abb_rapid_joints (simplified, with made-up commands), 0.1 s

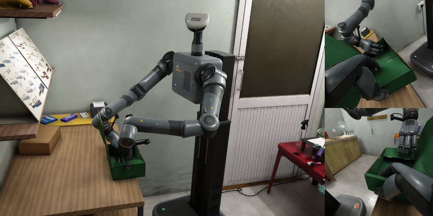R joints 41 19 -44 69 93 -83 -34, 460 23 33, -62 6 -78, 11 99 -1, 4, tips 15 38 123, 24 58 124, 6 58 124, -14 58 118. L joints 30 47 -29 87 91 -81 -71, 547 222 75, 0 -2 -100, 9 100 -2, 61, tips 17 -8 124, 27 -87 125, 6 -85 124, -16 -85 121. Torso joints 728. Base. Camera 974 1405 807, -43 -84 -34, -89 45 4
T_ROB_R: MoveAbsJ [41.3,19.2,-44.5,68.9,93.1,-82.7,-33.6], v10, fine, tool0;
T_ROB_R: g_MoveTo 3.8;
T_ROB_R: Set_thumb [15.3,37.7,123.2];
T_ROB_R: Set_index [24.5,58.0,124.4];
T_ROB_R: Set_middle [5.6,58.1,123.5];
T_ROB_R: Set_ring [-13.6,57.8,118.5];
T_ROB_L: MoveAbsJ [30.4,46.9,-28.6,87.1,90.6,-81.4,-71.0], v10, fine, tool0;
T_ROB_L: g_MoveTo 61.4;
T_ROB_L: Set_thumb [16.5,-8.2,123.7];
T_ROB_L: Set_index [27.2,-87.2,124.8];
T_ROB_L: Set_middle [5.6,-85.0,124.2];
T_ROB_L: Set_ring [-16.0,-85.4,121.0];
Set_torso [728.4];
Set_base [0.0,0.0,0.0];

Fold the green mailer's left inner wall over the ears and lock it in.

T_ROB_R: MoveAbsJ [41.8,17.9,-44.1,65.1,94.7,-84.0,-34.4], v200, fine, tool0;
T_ROB_R: g_MoveTo 0.4;
T_ROB_R: Set_thumb [22.1,65.7,110.8];
T_ROB_R: Set_index [23.5,40.3,116.7];
T_ROB_R: Set_middle [5.6,52.2,120.7];
T_ROB_R: Set_ring [-13.6,56.2,117.9];
T_ROB_L: MoveAbsJ [33.1,44.6,-30.8,81.5,90.5,-83.5,-76.8], v300, fine, tool0;
T_ROB_L: g_MoveTo 50.6;
T_ROB_L: Set_thumb [17.5,-17.2,123.8];
T_ROB_L: Set_index [27.2,-82.2,124.8];
T_ROB_L: Set_middle [5.6,-82.0,124.2];
T_ROB_L: Set_ring [-16.0,-80.4,121.0];
